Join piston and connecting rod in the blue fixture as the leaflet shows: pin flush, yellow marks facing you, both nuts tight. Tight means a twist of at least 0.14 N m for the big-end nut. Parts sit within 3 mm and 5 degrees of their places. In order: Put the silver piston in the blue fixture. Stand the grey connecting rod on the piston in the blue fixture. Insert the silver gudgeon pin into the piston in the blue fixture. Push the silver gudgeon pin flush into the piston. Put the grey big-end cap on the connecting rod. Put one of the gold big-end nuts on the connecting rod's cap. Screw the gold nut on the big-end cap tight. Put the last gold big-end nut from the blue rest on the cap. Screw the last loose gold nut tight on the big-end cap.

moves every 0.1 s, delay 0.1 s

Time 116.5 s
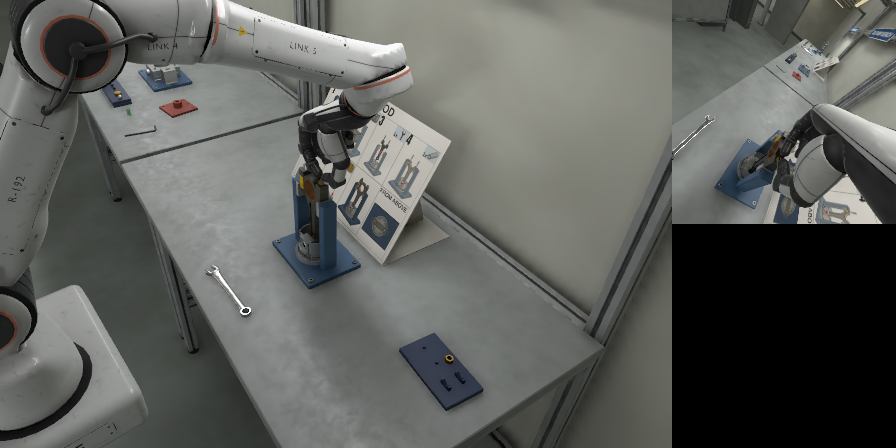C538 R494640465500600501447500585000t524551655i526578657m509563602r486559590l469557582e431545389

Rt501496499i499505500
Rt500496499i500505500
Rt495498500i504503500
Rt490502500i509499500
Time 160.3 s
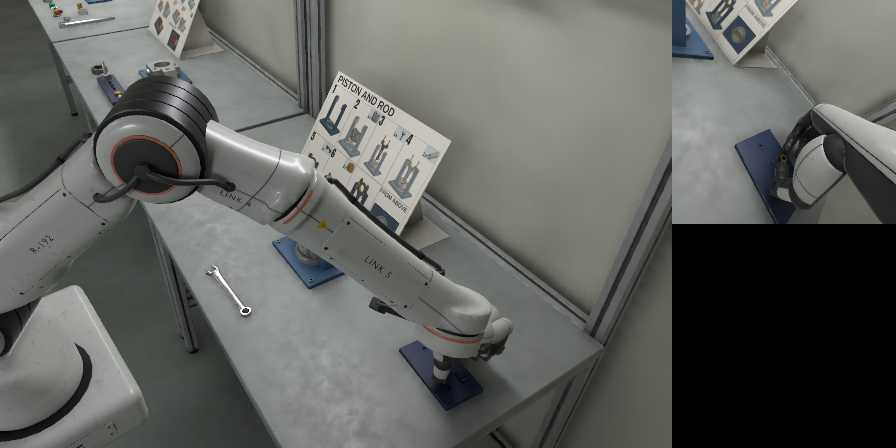C538 R551692398501600501553499585009t525545655i525589657m509562605r486557594l470555585e457563365

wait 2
Rt500505500i501495500
hold
Ri501494500
Rt500503500i500494500
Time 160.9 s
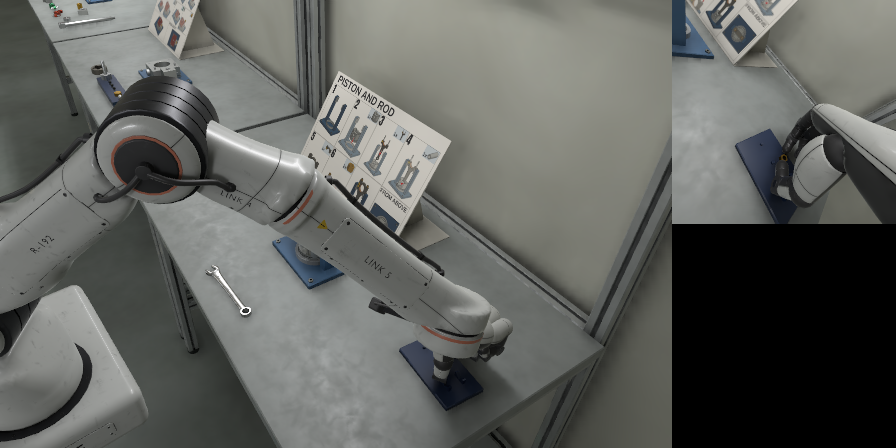C538 R551692398501600501553499585003t525549655i526585657m508562605r486557594l470555585e457563366

Ri500494500
Rt500503499i501494499
R499500500t500500499i500498499
Rt500502498i500497498m500500498r500500497l500501498
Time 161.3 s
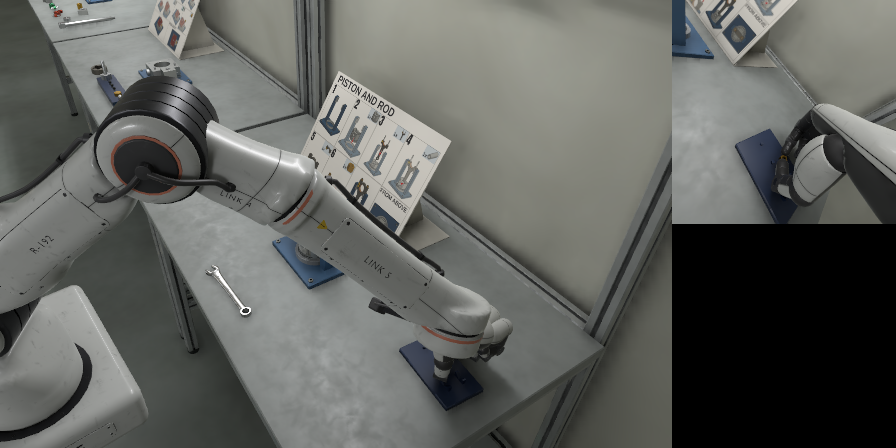C538 R551692398501600501553499585000t525550655i526580658m509562605r486557594l470555585e457563365

Rt500503498m500500495r500500496l501500496
Rt501504498i501496498r500500496l501501496
Rm500500495r500500496l501501496
R499500500t500504499m500500496r500500496l501501496
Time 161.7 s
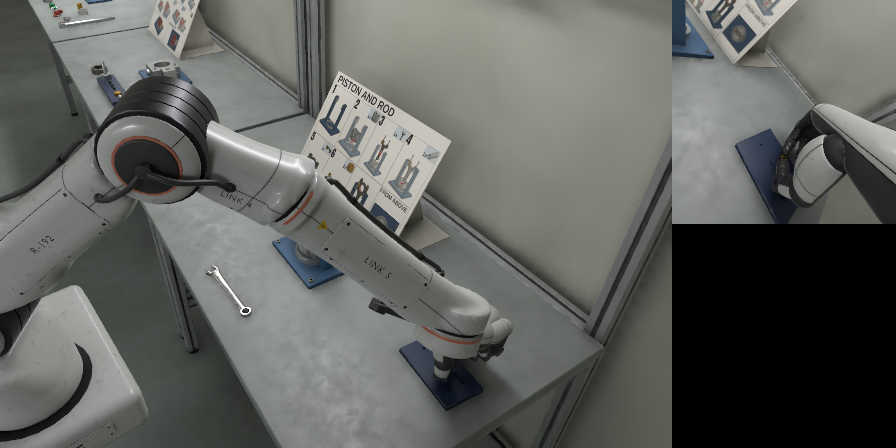C538 R551692398501600501553499585000t525550654i526579657m509562599r486557589l470556580e457563365

Rm500500496r500501496l500501497
Rm500500496r500501496l500501497
Rm500500496r500501496l500501497
hold
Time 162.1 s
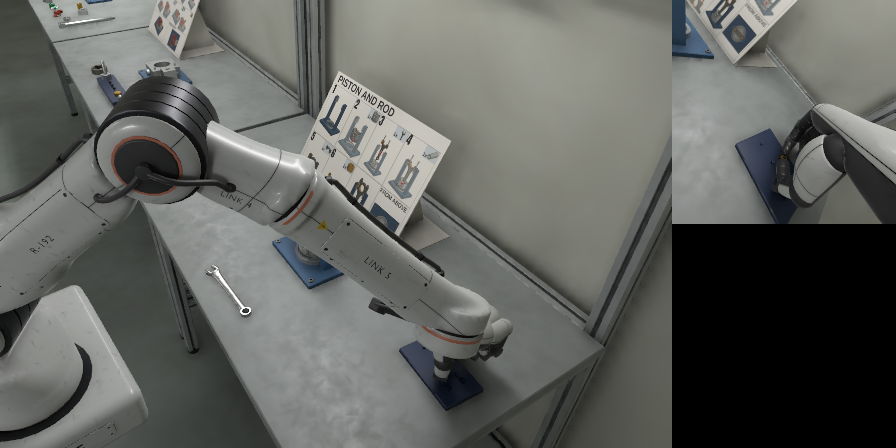C538 R551692398501600501553499585000t524550654i526579657m509562594r486558584l470558576e457563365

Rm500501498r499502498l500501498
hold
hold
R499496500
R499493500
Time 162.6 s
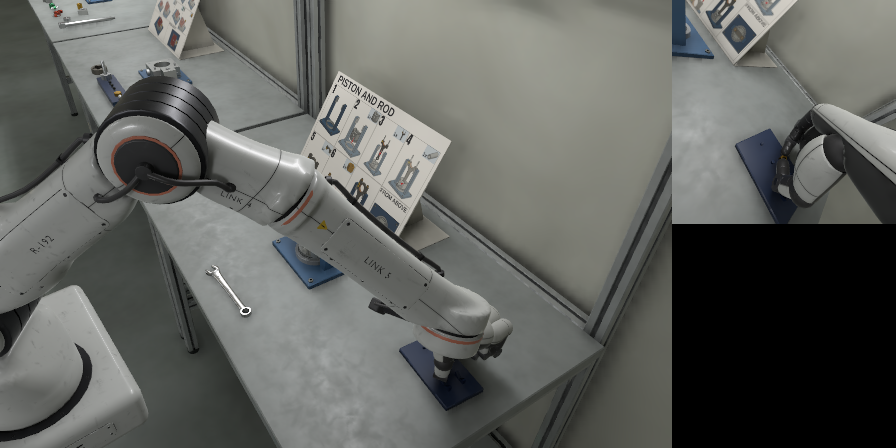C538 R551692398501600501553499584000t524551654i526579657m509563592r486559582l469559574e457563366

R499491500
R499489500t501502499i500498499l501499501
R499484499m500500502r500500502l501499502
R498480500500499500500m500500503l501499503
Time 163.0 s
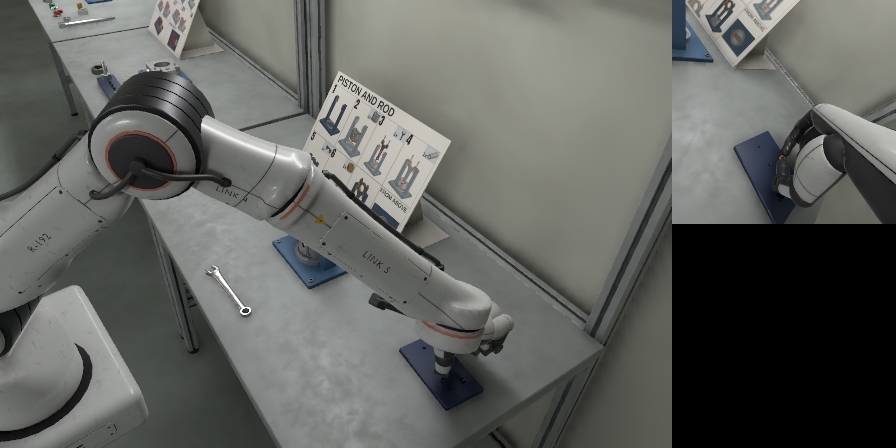C538 R551688398501600501553499585000t524551654i526579657m509563592r486559582l469558574e455561365

R495471505500496500500m500500503r500500502
R492463511500493501500m500500503r500500502
R487459518499490501500
R483460525499488501500
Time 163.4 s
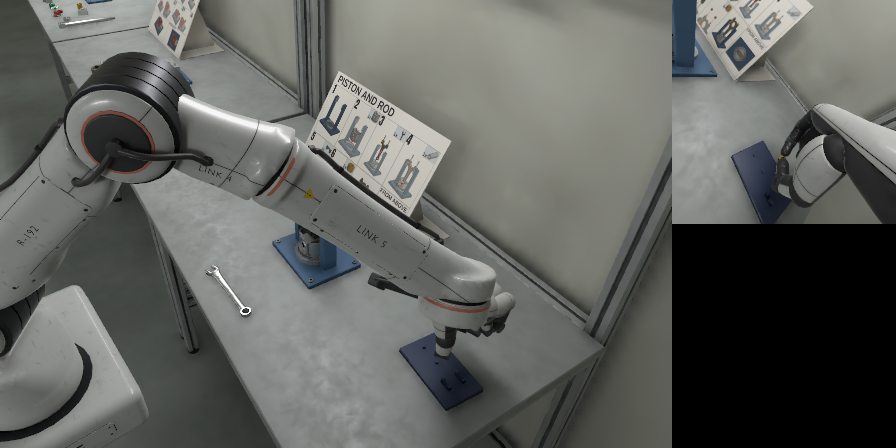C538 R549675401501600501547499588000t525551654i526579657m509562596r486559585l470558577e449555367

R479463530500487501500i500497499
R477466533500487501500t500503499m500500499r500500499
R476468534500487501500m500500498r500500498l500500499
R476470536500487501500t501504499i501496498m500500497l500500498
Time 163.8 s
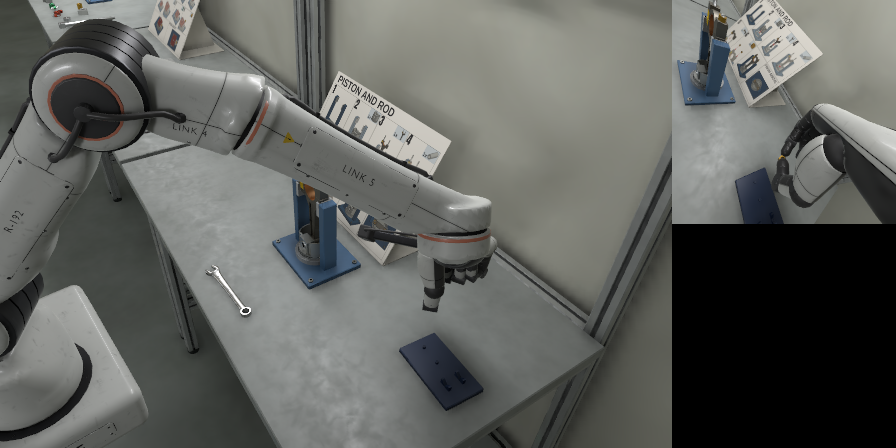C538 R540659414501600500529500596000t525551655i526579657m509562596r486559585l470557577e442549371

R474472537500486501500r500501497l500501498
R473475538500486501500m500501498
R472477538501487501500
R472478538501487501500
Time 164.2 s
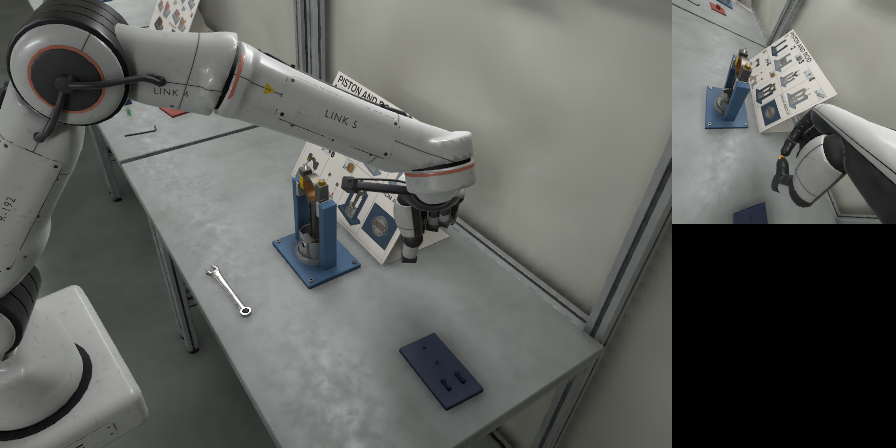C538 R529648430501600499509501600000t525551655i526579657m509563592r486560582l469558575e436546377

R471479538501486500500
R470481539501486500500
R468484539500486501500
R467485538500486501500
